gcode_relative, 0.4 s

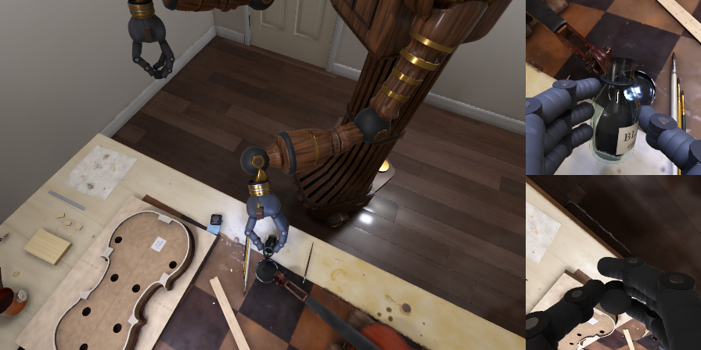R 723 -49 307, 9 19 -98, -99 -3 -10, 15, tips 0 -16 145, 23 -3 142, 0 17 146, -23 16 146. L 543 474 85, 6 76 -65, 93 -27 -23, 34, tips 0 28 145, 23 -19 146, 0 -24 146, -23 -24 146. Camera 632 700 847, -15 -50 -85, -96 30 0

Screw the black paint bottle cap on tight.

T1 G91 G1 X1.5 Y2.7 Z0.0 A0.0 B0.0 C0.3 S0.2
T2 G91 G1 X1.4 Y6.4 Z4.7 A9.0 B-5.3 C-0.1 S19.6
